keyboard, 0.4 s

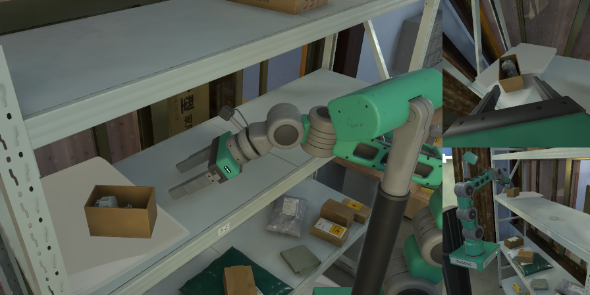R -91 548 741, -83 55 6, 7 0 100, 84. Camera 1981, 0 53 85, 100 0 0

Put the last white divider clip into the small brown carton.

> d5 f1
